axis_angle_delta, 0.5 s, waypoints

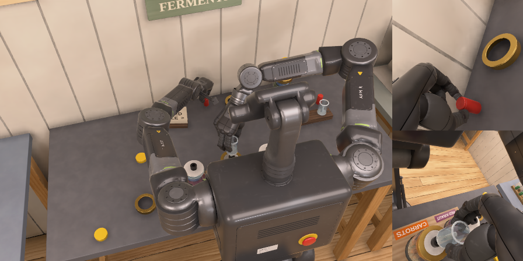R 291 8 219, -2 0 -100, -61 79 1, 28, tips 14 25 124, 23 69 125, 6 67 125, -10 43 56, -22 42 51. L 698 -2 44, 27 0 -96, -68 71 -19, 6, tips 15 -31 124, 16 -60 125, 7 -45 63, -10 -43 56, -22 -42 51. Base. Camera -426 250 1134, 65 -12 -75, -23 -97 -5

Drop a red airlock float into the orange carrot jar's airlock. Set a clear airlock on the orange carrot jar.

right position: 0.0 0.0 -1.4; rotation: -0.03 -0.99 -0.13 0.1; gripper: 1.3; thumb: 0.1 2.0 -0.5; index: -0.1 -0.9 -0.2; middle: 0.1 -1.0 -0.3; ring: 0.0 0.0 0.0; little: 0.0 0.0 0.0
left position: 0.0 0.0 0.0; gripper: 0.0; thumb: 0.2 -2.0 -0.7; index: 0.3 1.8 -0.7; middle: 0.0 0.0 0.0; ring: 0.0 0.0 0.0; little: 0.1 0.1 0.0
base: 0.0 0.0 0.0
